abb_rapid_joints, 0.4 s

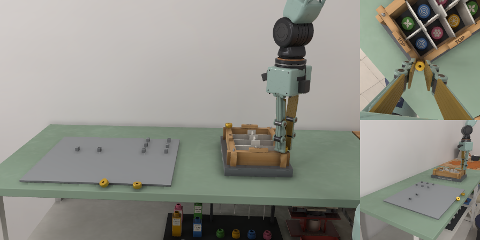R joints 21 13 144 0 24 164, 421 -145 103, 0 0 -100, -9 -100 0, 25. Torso joints 22. Base. Camera -93 950 530, 62 -73 -29, -76 -65 0
MoveAbsJ [20.6,12.7,143.5,0.4,23.9,164.3], vmax, fine, tool0;
g_MoveTo 24.8;
Set_torso [21.8];
Set_base [0.0,0.0,0.0];

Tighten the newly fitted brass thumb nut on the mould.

MoveAbsJ [20.6,12.7,143.6,0.4,23.9,164.9], vmax, fine, tool0;
g_MoveTo 39.8;
